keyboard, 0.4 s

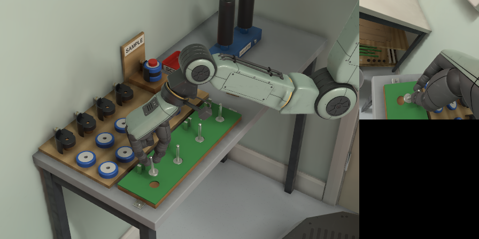R -69 968 1010, 4 100 2, -97 4 -26, 0, tips 19 44 148, 22 66 150, 8 54 76, -13 52 67. Base. Camera 1071, 0 64 77, 100 0 0

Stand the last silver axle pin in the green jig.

> f1 s2
